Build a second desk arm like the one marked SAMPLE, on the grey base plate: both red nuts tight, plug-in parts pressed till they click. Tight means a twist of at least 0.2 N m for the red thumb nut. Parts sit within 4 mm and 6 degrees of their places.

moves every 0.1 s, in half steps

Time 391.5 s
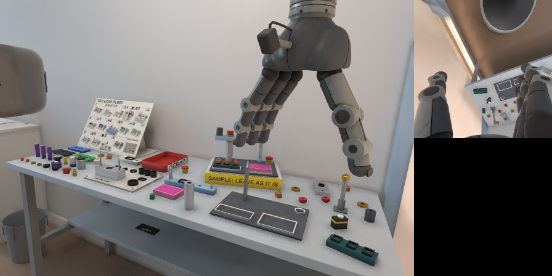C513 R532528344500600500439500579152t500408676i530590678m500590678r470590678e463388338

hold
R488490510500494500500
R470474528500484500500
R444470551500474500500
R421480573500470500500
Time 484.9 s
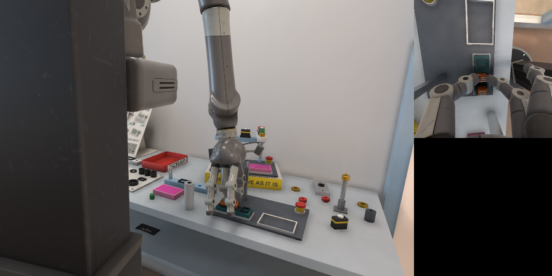C513 R521589424515597481450491414014t500480674i530594676m500517676r470595676e492425449

R498518500
Rt500514494m500474488
R498516500
hold
R498514500
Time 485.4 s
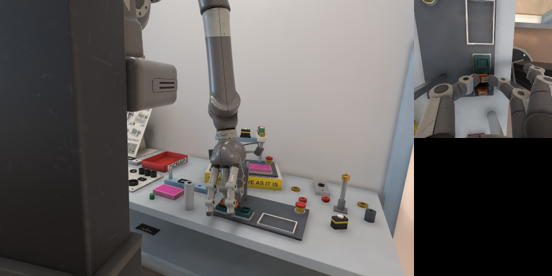C513 R521590424515597481450491414013t500481672i530594676m500518676r470595676e492426449

hold
R498508500
R498506500
R498510500
R498514500
R498516500
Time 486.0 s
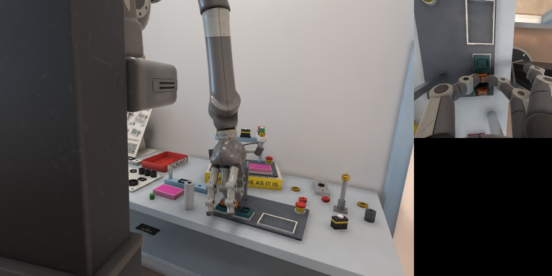C513 R521590424515597481450491414014t500481672i530594676m500518676r470595676e492426449

R500500500500500500500
hold
hold
hold
hold
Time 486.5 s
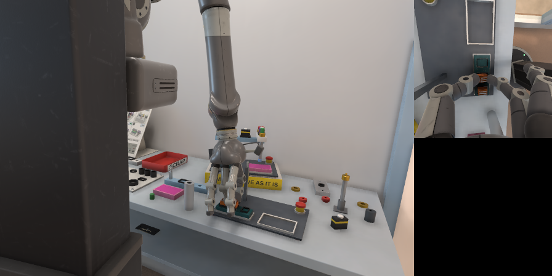C513 R521589424515597481450491414014t500481673i530594676m500518676r470595676e492426449

hold
R498498500
R498490500
R500482500t500513496m500478491r500499500
R500478500t500508498i500499501m500487495r500498501
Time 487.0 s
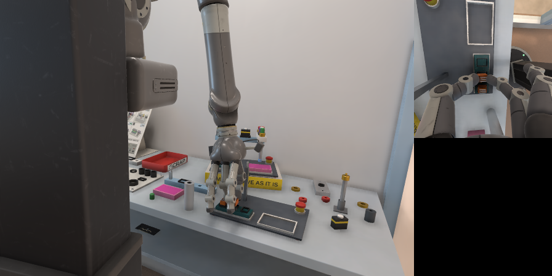C513 R521587424515597481450491414014t500480673i530594676m500517676r470594676e490424449

R500484500t500505499m500492498
R500494500
Rr500501500
Rt500508498i500501500m500490497
hold
hold
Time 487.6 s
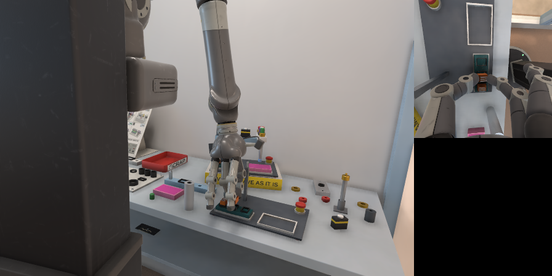C513 R520585424515597481450491414015t500479675i530594677m500518677r470594677e488422448

R500474490t500508497m500488496
R504450475500500502500
R515458445
R530480416t500511496m500484494r500501499
R556500413500502502500t500513495m500481492
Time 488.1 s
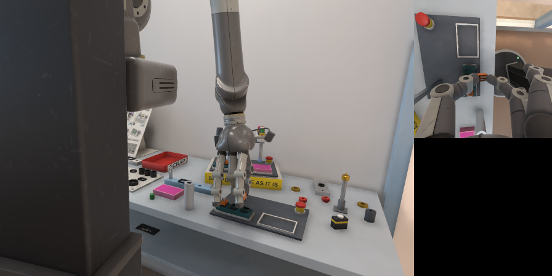C513 R525577410514597481450490414014t500480675i530595677m500518677r470594677e495413438

R576514424t500515494m500478491r500500499
R589522442t500517493m500475489
R598522456500502500500t500519492m500472487
R606522465
R606522469t500517493m500475489
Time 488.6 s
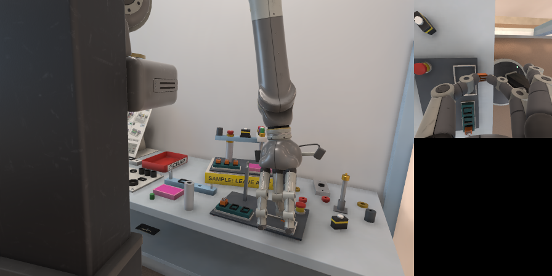C513 R552583396513597481449490414013t500481675i530595677m500517677r470594676e517420424

R607524471t500513495i500499500m500480492r500499501
R603528476500502500500t500515493m500477490r500500501
R584534481t500513494m500480491
R559538488t500515493m500477490e537544481
R531532492t500517492i500501500m500474488e527532483
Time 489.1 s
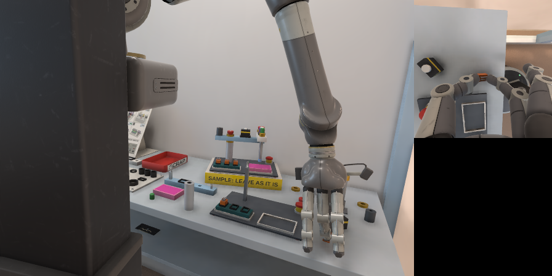C513 R575592391512597480448489415014t500481674i530593677m500518677r470594677e528434421

R510524496t500518492m500472487e515520491
R498516500t500517493m500475489e506510497
R498506502t500511496i500498500m500483494r500498500
Rt500507497m500489496
Ri500499500r500499500
Ri500501500r500501500
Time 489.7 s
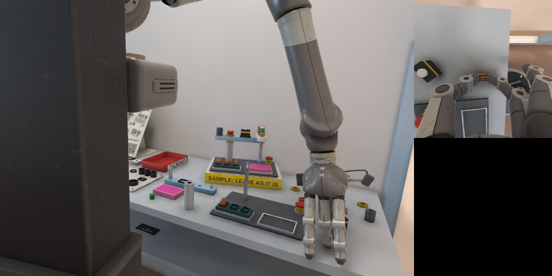C513 R576595391513597481448490415014t500480674i530592677m500518678r470592677e530437420

Ri500502500r500502499
hold
R500504500
R500508500
R498512500
R500500500t500510496m500486495
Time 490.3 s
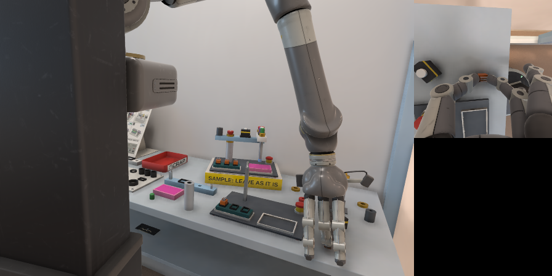C513 R576595391513597481448490415015t500480674i530594677m500518677r470594676e530438420

Rt500513495i500500499m500482494r500501500
Rm500481493
Rt500513495
Ri500501500
hold
Rm500482493r500499500
R498500498t500506498m500491497
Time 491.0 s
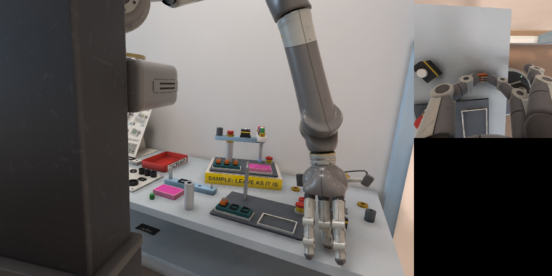C513 R576595391513597481448490415014t500480674i530595676m500518677r470595676e530437420

Rt500499500m500500501r500501500
R500498500t500498500m500502500r500501500
R500498500t500497500m500503500
R500498500t500497500m500503499
Rt500493501i500510495m500508500r500509495
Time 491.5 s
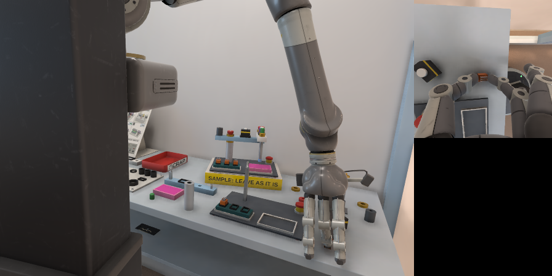C513 R575595391513597481448490415020t500477675i530595676m500521678r470596676e530437420

R500492500i500517491r500517491
R500484500t500494501i500523486r500523486
R500474500i500516489r500517488
R500464500i500511491r500511491
R500460500i500507494r500507494
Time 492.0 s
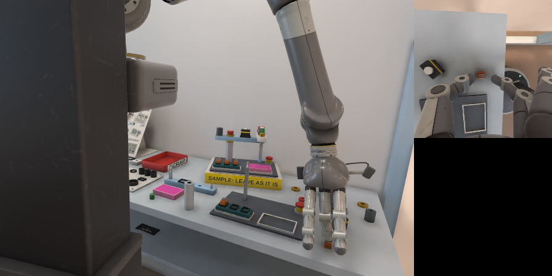C513 R576589391513597481448490415034t500471676i530618662m500528678r470619662e528432420

R498464500t500499500i500506495r500505496
R500476500
R500490500r500502499
hold
hold
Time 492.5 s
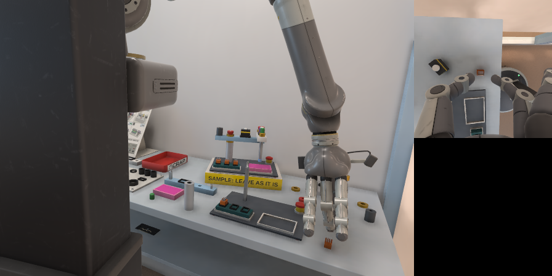C513 R575583391513597481448490415035t500470676i530624657m500528678r470625657e525428420

hold
R502504500507500507500
R504508497513500516500
R505510495516498520500r500502498
R504510497516498520500
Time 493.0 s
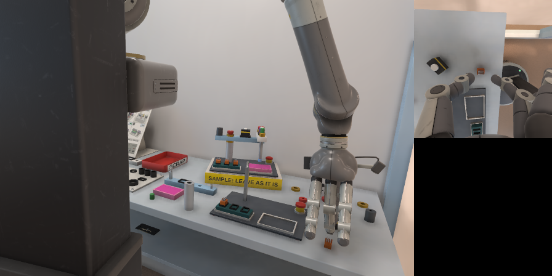C513 R576585390503599488450491414035t500470676i530624657m500528678r470623658e530428411

R502504500510500512500
R502500498507500505500m500499500r500502498
R500500500505500503500t500503500i500498502m500495499r500500499
Rt500499500i500500499m500499500r500502498
Rt500501500r500504496
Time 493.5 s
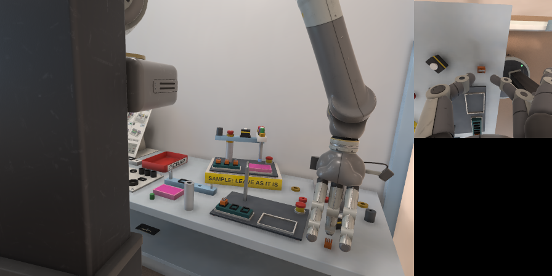C513 R576586390497600494451493413032t500471676i530624658m500526678r470621660e533429405

Rr500505496
R500500500i500503497r500505496
Ri500503497m500501500
Ri500503497r500501499
hold
R500504500i500503497
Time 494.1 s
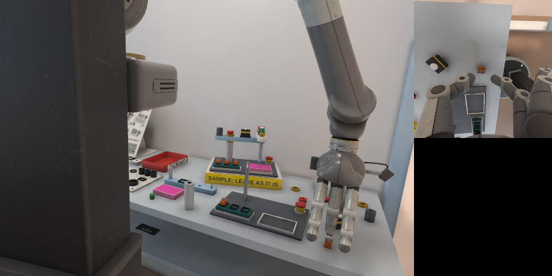C513 R576586390497600494451493413033t500471676i530618662m500527678r470624658e534429405

R500518500i500506494
R500534498498502500500
R500542498
R500540500t500502500m500497500
R500530500t500503500i500505495m500495499r500500499
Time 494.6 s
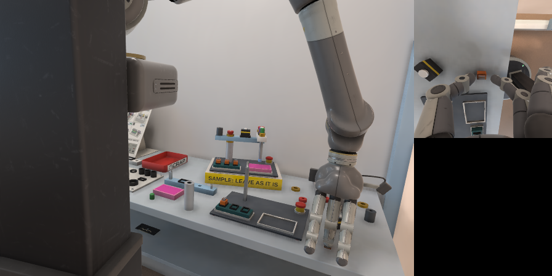C513 R576595390496600493450492414032t500471676i530619662m500527678r470624658e537437406

R500518500t500502500i500506495m500498500r500501499
R500508500t500504499i500505496m500494498r500501499
R498506498500500500500t500508498i500501499m500487496r500499501
R498506498t500515495i500495504m500477491r500496503
Rt500519493i500492507m500474489r500493506
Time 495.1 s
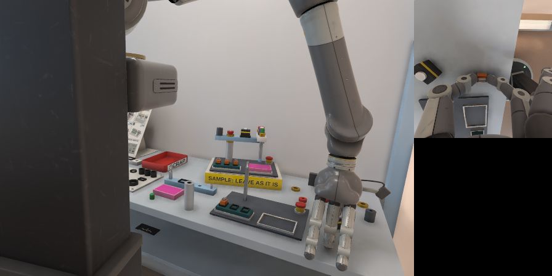C513 R576596391497600494450493414017t500476674i530620661m500517675r470620662e538438405

Ri500492506r500492506
R497498496t500519493i500492506m500477490r500492506
R497488496i500494504r500492505
R498468500i500498501m500476490r500493504
R500444502t500517494m500475489r500495503e480454500
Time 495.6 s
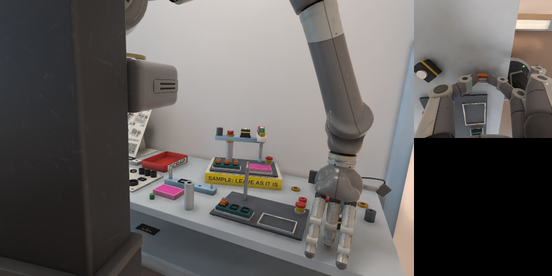C513 R576595390496600494450493414016t500478674i530607671m500517676r470608670e536435406

R500448500r500493504
R500474498
hold
Ri500505497r500496502
hold
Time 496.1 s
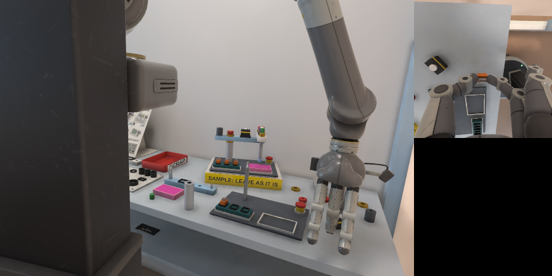C513 R576586390496600494450493414016t500478674i530603673m500517676r470600674e534430405

R489490506
R471474517500498500500
R445468534r500498501
R418474551500498500500
R401484560
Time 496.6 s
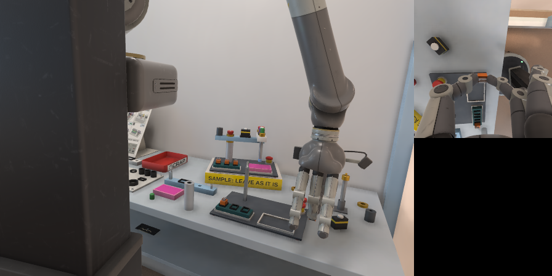C513 R564581397497600494451493413016t500478674i530608671m500517676r470598676e527421410

R397490563498498500500
R395494563498496500500
R395496563
R397500563500498500500
R399506562
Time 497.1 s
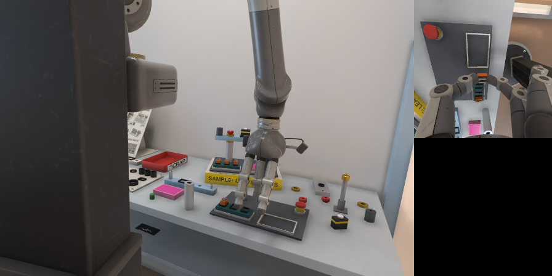C513 R535579415498600493453493412016t500478674i530608671m500517676r470597676e513414423

R414518552500498502500
R441532535
R471536517500498502500
R491526508
R498512502
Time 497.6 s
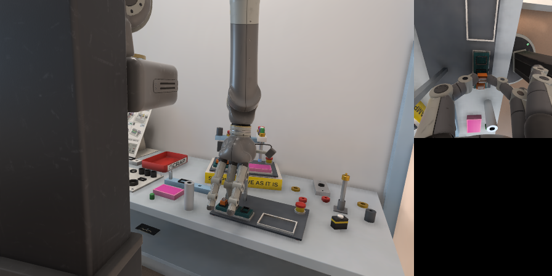C513 R521586424497600493454492411016t500478674i530608671m500517676r470597676e511419430

R500504500
hold
hold
hold
R500500500500500498500
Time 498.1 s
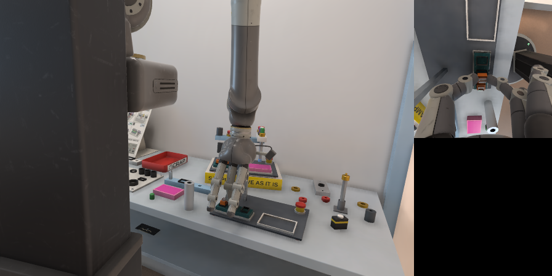C513 R521587424497600493454492411016t500478674i530608671m500517676r470597676e512420429

hold
hold
hold
R502504500
R502508500
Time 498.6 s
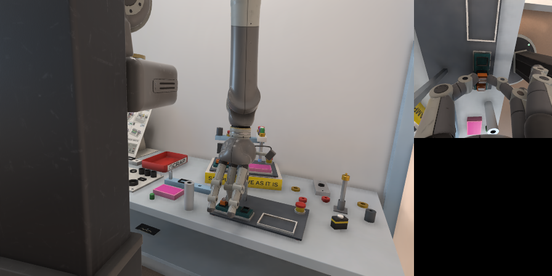C513 R521587424498600493454493411016t500478674i530608671m500517676r470597676e512420429

R502510500
R500510500
R500508500502500500500
R500506500
R500506500
